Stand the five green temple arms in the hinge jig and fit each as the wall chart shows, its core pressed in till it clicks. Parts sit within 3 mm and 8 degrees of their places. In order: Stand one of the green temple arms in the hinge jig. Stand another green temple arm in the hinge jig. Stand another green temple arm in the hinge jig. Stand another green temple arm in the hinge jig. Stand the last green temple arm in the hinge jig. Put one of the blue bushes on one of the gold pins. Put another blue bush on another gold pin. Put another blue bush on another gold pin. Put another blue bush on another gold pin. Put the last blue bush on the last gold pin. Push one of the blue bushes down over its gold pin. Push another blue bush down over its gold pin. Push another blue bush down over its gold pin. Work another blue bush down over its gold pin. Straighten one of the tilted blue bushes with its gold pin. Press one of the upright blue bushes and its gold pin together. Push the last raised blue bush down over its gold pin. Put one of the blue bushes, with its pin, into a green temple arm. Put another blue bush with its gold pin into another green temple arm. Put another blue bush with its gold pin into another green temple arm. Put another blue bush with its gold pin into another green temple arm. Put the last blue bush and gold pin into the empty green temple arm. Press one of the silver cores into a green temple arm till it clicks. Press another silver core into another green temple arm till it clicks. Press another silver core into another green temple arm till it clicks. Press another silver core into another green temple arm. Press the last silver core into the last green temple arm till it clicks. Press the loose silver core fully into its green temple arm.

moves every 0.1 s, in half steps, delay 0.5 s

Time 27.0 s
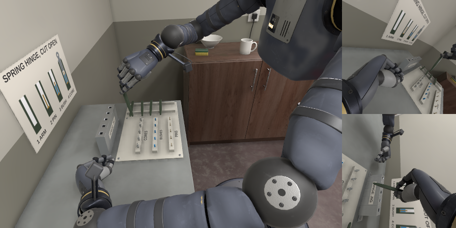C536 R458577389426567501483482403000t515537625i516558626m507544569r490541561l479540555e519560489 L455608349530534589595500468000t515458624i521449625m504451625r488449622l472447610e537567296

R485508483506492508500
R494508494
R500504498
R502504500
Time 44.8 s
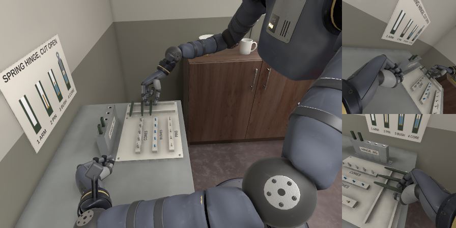C536 R475619441502586450400500494005t515533625i516561625m507544574r490540566l479539559e567575508 L455608349530534589595500468000t514459624i521449625m504451625r488449622l472447610e537567296

Rm500500497r500500497l500500498 Li500503499
Rt500506499i501494499r500500497l500500497
Rm500500497r500500497
Li499503499
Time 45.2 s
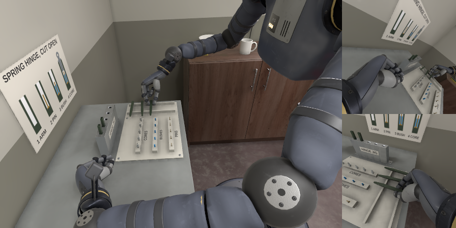C536 R475619441502586450400500494000t515537625i516559627m507544574r490540566l479539559e567575508 L455608349530534589595500468000t514459624i521449625m504451625r488449622l472447610e537567296

Rm500500498r500501498l501501498
hold
hold
R500494500
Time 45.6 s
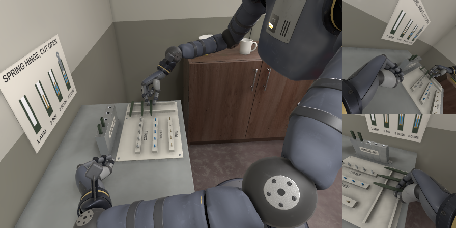C536 R475619441503586450400500494000t515537625i516558626m507544571r490540563l478539557e567575508 L455608349530534589595500468000t514459624i522449625m504451625r488449622l472447610e537567296

R500486500
R498474496504498504500
R495464488508492508500
R491456478513486515500
R486454471519480523500
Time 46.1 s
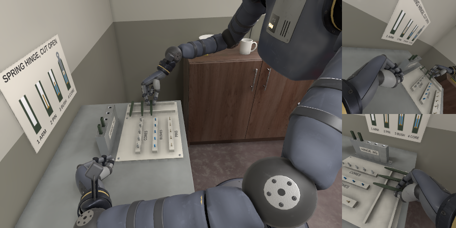C536 R475619441503586450400500494000t515537625i516558626m507544569r490541561l479540555e567574508 L455608349530534589595500468000t514459624i521449625m504451625r488449622l472447610e537567296

R482454463526474529500
R480456457528470533500t502506498m500500499
R481458455530468532500
R481456455530468532500
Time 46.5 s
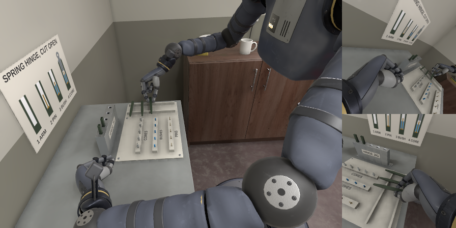C536 R474613440501589454401496490000t515537625i516558626m507544569r490541561l479540555e565573508 L455608349530534589595500468000t514459624i521449625m504451625r488449622l472447610e537567296

R480456457530468534500
R482458457530468534500
R482458457530468532500
R482458457530468532500
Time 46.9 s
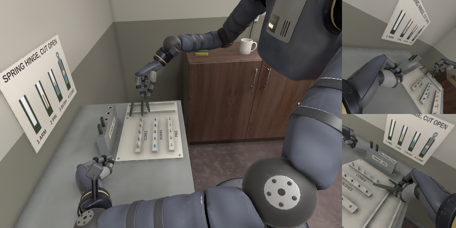C536 R470603432488595471408478468000t515537625i516558626m507544568r490541561l479540555e557573506 L455608349530534589595500468000t514459624i521449625m504451625r488449622l472447610e537567296

R482460457528468535500
R482460457528468535500 Li500502499
R482460457530468532500
R480462459530468532500
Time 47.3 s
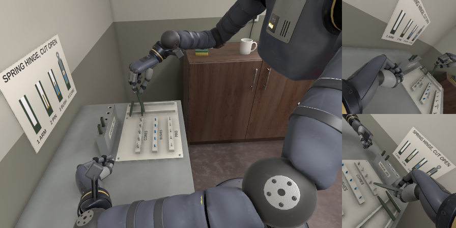C536 R465594423468594488426468441000t516537625i516558626m507544568r490541561l479540555e547572503 L455608349530534589595500468000t514459624i521449625m504451625r488449622l472447610e537567296

R478466457528470533500
R473472453528470535500
R467484450530468534500t500505499i501494498
R463494446530468532500
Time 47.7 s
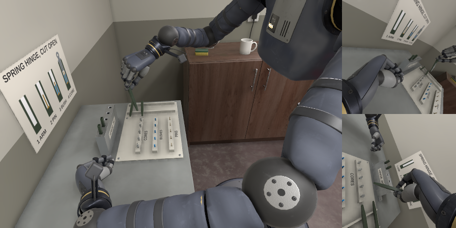C536 R459584414446584498453468418000t516537625i516558626m507544568r490541561l479540555e537569500 L455608349530534589595500468000t514459624i521449625m504451625r488449622l472447610e537567296

R463500450526472529500
R470506456521478523500 Li500503499
R478510471515484515500
R489510485509490510500 Li499503499
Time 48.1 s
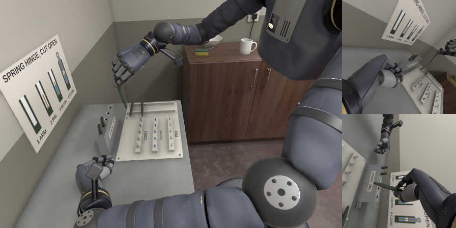C536 R453577404427568501481480404000t516537625i516558626m507544568r490541561l479540555e527564495 L455608349530534589595500468000t514459624i521449625m504451625r488449622l472447610e537567296

R496508494 L500498500
R500504498
hold
hold
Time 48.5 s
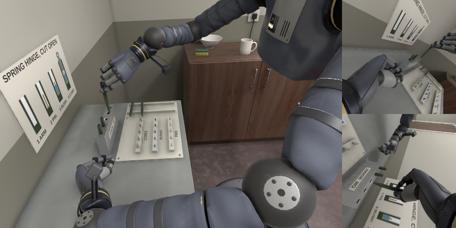C536 R445577393415552497502497400000t516537625i516558626m507544568r490541561l479540555e519561489 L455609349530534589595500468000t514459624i522449625m504451625r488449622l472447610e537567296

hold
R500504502498500500500
R500510502
R500518502498500500500
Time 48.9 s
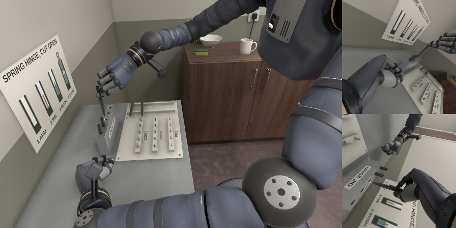C536 R444579392413550496505500400000t516537625i516558626m507544568r490541561l479540555e519561488 L455608349530534589595500468000t514459624i521449625m504451625r488449622l472447610e537567296

R500526500496500500500 Li500503499
R500536500
R500544500
R500552500
R500558500
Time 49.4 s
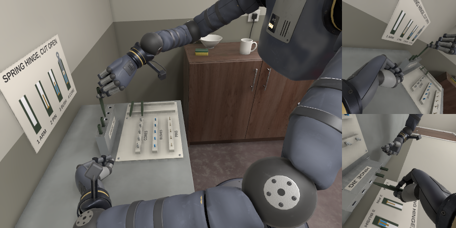C536 R444581392413550495505499400000t516537625i516558626m507544568r490541561l479540555e520562488 L455608349530534589595500468000t514459624i521449625m504451625r488449622l472447610e537567296

R502554500
R502546500
R500530500
R500516500
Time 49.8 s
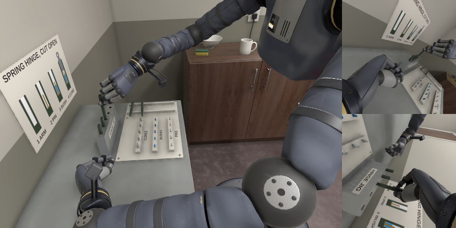C536 R444590392413550494505497400000t516537625i516558626m507544568r490541561l479540555e523566487 L455608349530534589595500468000t514459624i521449625m504451625r488449622l472447610e537567296

hold
hold
hold
hold
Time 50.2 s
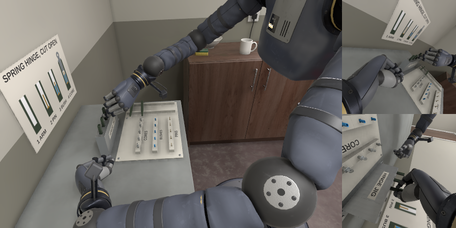C536 R444600392413550494505498400000t515537625i516558626m507544568r490541561l479540555e526571485 L455608349530534589595500468000t514459624i521449625m504451625r488449622l472447610e537567296

Rt501504499i500496499
R502498500t500502500i500499500
R504498500t500499500i500501500
R506498500t500498500i500502500
R510494499t500497500i500503500
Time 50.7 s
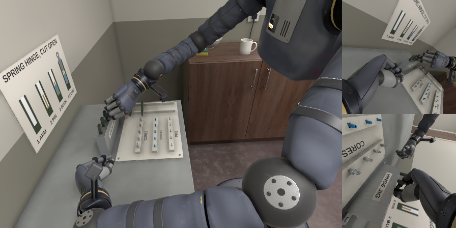C536 R444601392413550494505497400000t515536625i516558626m507544568r490541561l479540555e526571485 L455608349530534589595500468000t514459624i521449625m504451625r488449622l472447610e537567296

R514490503t500496500i499505500
R520488507498502496500t500496499m500500502r500500502l500500502
R527488513493508490500i500502499m500499504r500499503
R527490523487514483500t500499499r500499503
R524494531481520477500m499499503r500500502l500500502
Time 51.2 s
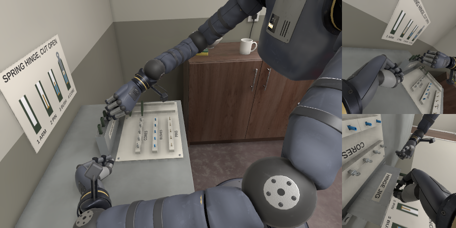C536 R445600392413550494505497400003t515534625i516560626m507544568r490541561l479540555e527571485 L455608349530534589595500468000t514459624i521449625m504451625r488449622l472447610e537567296

R518500537474526471500m499500502r500500502
R512504541472530465500m500501502r500500502
R508504544472532463500l500499501
R509504546472530465500
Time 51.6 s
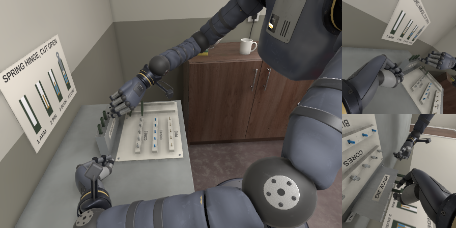C536 R451598395417556496499492400008t515530624i516563625m507543572r490540563l479540557e531572488 L455608349530534589595500468000t514459624i521449625m504451625r488449622l472447610e537567296

R511506545472530465500
R511506545470532466500l501500501
R511506545470532466500
R509506548472530463500
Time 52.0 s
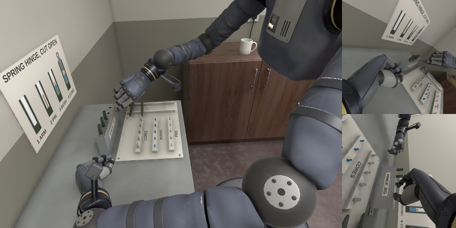C536 R454599404433574499474475407008t515530624i516563625m506544574r490540566l478540558e538576491 L455608349530534589595500468000t514459624i521449625m504451625r488449622l472447610e537567296

R509506548472530463500
R509508548472530465500
R509508548472530465500
R511508549472532465500
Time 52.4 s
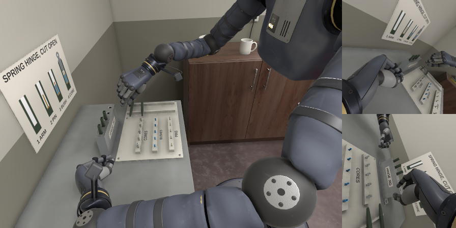C536 R457601414454589494445467423008t515530624i516563625m507544574r490540566l479539560e544577495 L455608349530534589595500468000t514459624i521449625m504451625r488449622l472447610e537567296

R511508547472532465500
R511510547472530465500
R509512548472530465500
R509512546474528465500
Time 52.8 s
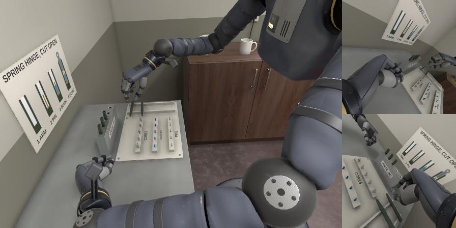C536 R461603425480596479419472449008t515530624i516563625m507544574r490540566l479539560e549577499 L455608349530534589595500468000t514459624i521449625m504451625r488449622l472447610e537567296

R508514540478524471500
R508520532483518479500
R505522518489510487500
R502522508496506494500
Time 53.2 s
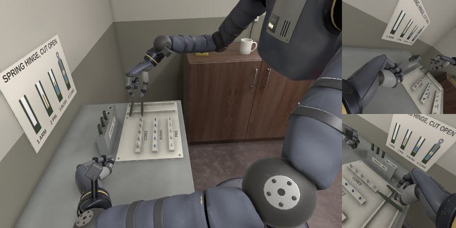C536 R463605434496593463405485472008t515530624i516563625m507544574r490540566l479539560e555576502 L455608349530534589595500468000t514459624i521449625m504451625r488449622l472447610e537567296

R500518500498502498500
R500514500
hold
hold
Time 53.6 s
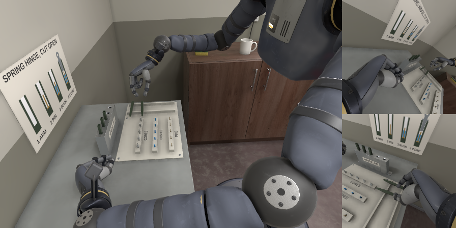C536 R465609440506587451401499487008t515530624i516563625m507544574r490540566l479539560e558576504 L455608349530534589595500468000t514459624i521449625m504451625r488449622l472447610e537567296

hold
R500504500
R500512500
R502520500
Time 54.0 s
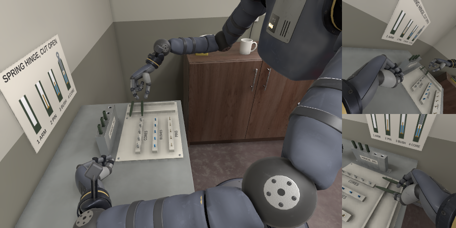C536 R465612441506586450401500488008t515530624i516563625m507544574r490540566l479539560e558576503 L455608349530534589595500468000t514459624i521449625m504451625r488449622l472447610e537567296

R502524500
R500524500
R500520500
R500514500
R500510500
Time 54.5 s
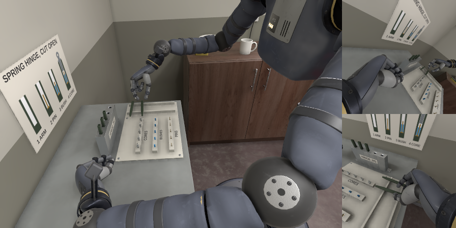C536 R465614441506586450401500488008t515530624i516563625m507544574r490540566l479539560e559577503 L455608349530534589595500468000t514459624i521449625m504451625r488449622l472447610e537567296

hold
hold
Rt500504500i500497500
hold
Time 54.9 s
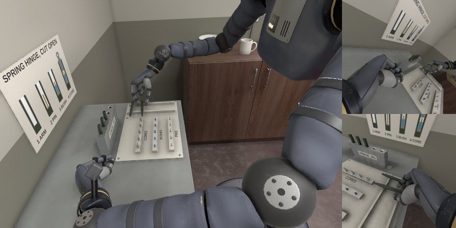C536 R465619441506586450401500488008t515530624i516563625m507544574r490540566l479539560e559578502 L455608349530534589595500468000t514459624i521449625m504451625r488449622l472447610e537567296

Rt500504500i500496500
Rt500504500i500496500
Rt500504500i500496500
Rt500504500i501496500
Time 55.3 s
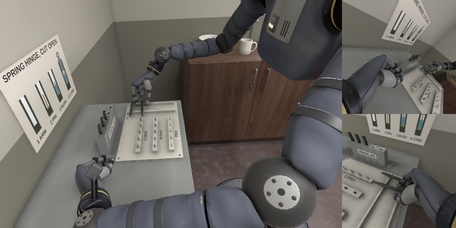C536 R465619441506586450401500488006t515532624i516562625m507544574r490540566l479539560e559578502 L455608349530534589595500468000t514459624i521449625m504451625r488449622l472447610e537567296

Rt500502499i500497499l500500499
Rt500503498i500496498m500500497r500500497l500500498
Rt500506498i501494498l500500497
Rm500500497r500500497
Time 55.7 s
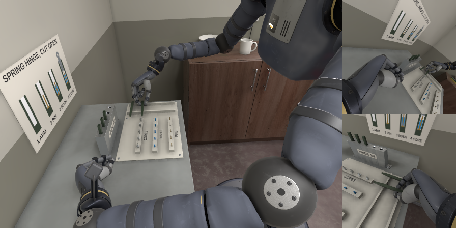C536 R465619441506586450401500488000t515536625i516558626m507544574r490540566l479539560e559578502 L455608349530534589595500468000t514459624i521449625m504451625r488449622l472447610e537567296

Ri501496499m500500497r500501498l500501498
hold
hold
R500492500
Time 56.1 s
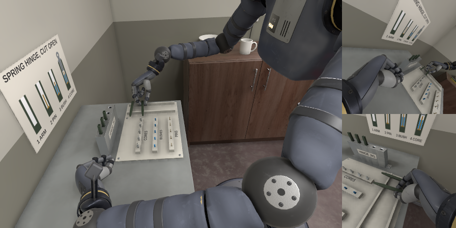C536 R465619441506586450401500488000t515536624i516557625m507544572r490540564l479539558e559578502 L455608349530534589595500468000t514459624i521449625m504451625r488449622l472447610e537567296

R500482500t501505499i500495499m500500499r500500499l500500499
R498470496504496506500
R497462488509492512500
R493454478517484519500
